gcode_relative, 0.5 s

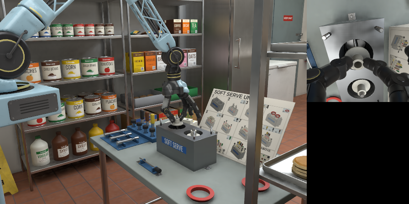R 707 -139 169, 5 -2 -100, 93 -37 5, 16, tips 0 -21 175, 30 95 176, 0 18 177, -30 99 175. Base. Camera -203 -892 527, 69 68 -23, 70 -72 -3

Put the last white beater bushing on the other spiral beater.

G91 G1 X-0.1 Y0.4 Z-24.2 A0.0 B0.0 C0.0 S1.1
